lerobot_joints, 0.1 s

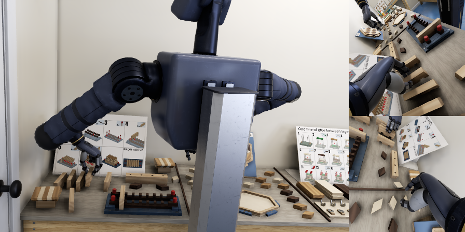R joints 79 66 -119 127 29 -33 49, 389 -186 992, 0 0 -100, 73 68 0, 15, tips 15 26 124, 15 68 126, 6 43 74, -10 40 66, -21 39 59. L joints 34 40 -41 73 88 -85 -95, 480 257 926, 0 0 -100, 31 95 0, 12, tips 15 -32 124, 24 -59 125, 6 -59 125, -10 -41 62, -21 -39 56. Torso joints 878. Base. Camera -812 469 1491, 89 -40 -22, -39 -92 9
{"right_j1.pos": 78.6, "right_j2.pos": 65.5, "right_j3.pos": -119.4, "right_j4.pos": 127.5, "right_j5.pos": 28.7, "right_j6.pos": -33.2, "right_j7.pos": 49.2, "right_grip.pos": 16, "right_thumb_x.pos": 15.0, "right_thumb_y.pos": 25.6, "right_thumb_z.pos": 124.1, "right_index_x.pos": 15.1, "right_index_y.pos": 68.2, "right_index_z.pos": 125.5, "right_middle_x.pos": 6.3, "right_middle_y.pos": 43.1, "right_middle_z.pos": 74.0, "right_ring_x.pos": -9.7, "right_ring_y.pos": 40.3, "right_ring_z.pos": 66.0, "right_little_x.pos": -21.1, "right_little_y.pos": 38.6, "right_little_z.pos": 59.4, "left_j1.pos": 34.2, "left_j2.pos": 40.2, "left_j3.pos": -41.4, "left_j4.pos": 73.0, "left_j5.pos": 88.1, "left_j6.pos": -84.9, "left_j7.pos": -94.9, "left_grip.pos": 13, "left_thumb_x.pos": 15.2, "left_thumb_y.pos": -31.6, "left_thumb_z.pos": 123.8, "left_index_x.pos": 23.8, "left_index_y.pos": -58.8, "left_index_z.pos": 125.0, "left_middle_x.pos": 5.9, "left_middle_y.pos": -58.5, "left_middle_z.pos": 125.2, "left_ring_x.pos": -9.7, "left_ring_y.pos": -40.6, "left_ring_z.pos": 61.8, "left_little_x.pos": -20.9, "left_little_y.pos": -39.4, "left_little_z.pos": 56.1, "t1.pos": 877.7, "forward.pos": 0.0, "left.pos": 0.0, "turn_left.pos": 0.0}

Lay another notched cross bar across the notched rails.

{"right_j1.pos": 78.5, "right_j2.pos": 65.5, "right_j3.pos": -119.4, "right_j4.pos": 127.6, "right_j5.pos": 28.6, "right_j6.pos": -33.2, "right_j7.pos": 49.2, "right_grip.pos": 16, "right_thumb_x.pos": 15.2, "right_thumb_y.pos": 25.7, "right_thumb_z.pos": 124.1, "right_index_x.pos": 15.0, "right_index_y.pos": 67.9, "right_index_z.pos": 125.4, "right_middle_x.pos": 6.3, "right_middle_y.pos": 43.2, "right_middle_z.pos": 74.3, "right_ring_x.pos": -9.7, "right_ring_y.pos": 40.4, "right_ring_z.pos": 66.0, "right_little_x.pos": -20.9, "right_little_y.pos": 38.6, "right_little_z.pos": 59.4, "left_j1.pos": 34.0, "left_j2.pos": 42.7, "left_j3.pos": -40.3, "left_j4.pos": 78.7, "left_j5.pos": 89.3, "left_j6.pos": -86.4, "left_j7.pos": -91.1, "left_grip.pos": 0, "left_thumb_x.pos": 16.8, "left_thumb_y.pos": -47.7, "left_thumb_z.pos": 118.5, "left_index_x.pos": 22.5, "left_index_y.pos": -51.2, "left_index_z.pos": 122.2, "left_middle_x.pos": 5.5, "left_middle_y.pos": -51.1, "left_middle_z.pos": 121.8, "left_ring_x.pos": -9.8, "left_ring_y.pos": -40.7, "left_ring_z.pos": 59.1, "left_little_x.pos": -20.9, "left_little_y.pos": -39.4, "left_little_z.pos": 54.7, "t1.pos": 877.7, "forward.pos": 0.0, "left.pos": 0.0, "turn_left.pos": 0.0}
